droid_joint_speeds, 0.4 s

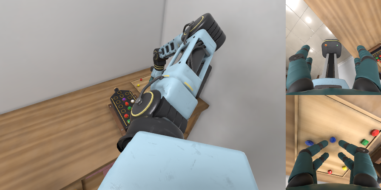R joints 45 123 -96 82 -52 50 60, 119 -707 44, 5 -2 -100, 43 90 0, 24, tips 19 -20 131, 19 20 131, -19 20 131, -19 -20 131. L joints 127 3 -99 68 -54 98 -26, 445 -37 347, 0 0 -100, 0 -100 0, 112, tips 19 66 131, 19 -66 131, -19 -66 131, -19 66 131. Torso joints 601. Base. Head -77 44. Camera 70 -83 564, 15 -70 -70, -98 -22 0

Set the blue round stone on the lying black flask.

[0.01, -0.04, -0.03, -0.04, 0.01, -0.02, 0.01, 0.78, 0.000, 0.000, 0.000, 0.000, 0.000, 0.000, 0.000, 0.000, 0.000, 0.000, 0.000, 0.000, 0.00, 0.00, 0.00, 0.00, 0.00, 0.00, 0.00, 0.00, 0.000, 0.000, 0.000, 0.000, 0.000, 0.000, 0.000, 0.000, 0.000, 0.000, 0.000, 0.000, 0.000, 0.000, 0.000, 0.000, 0.00, 0.00]
